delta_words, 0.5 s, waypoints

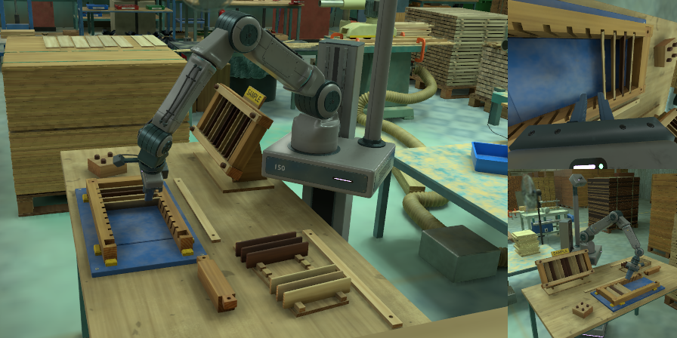R -270 652 1515, -18 86 48, -30 -51 80, 20. Base. Camera 754, 1 35 94, 100 -4 0

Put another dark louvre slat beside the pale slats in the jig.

R right 183 up 5 near 78 tipnear 15 ccw 3 tipright 6 B500500500
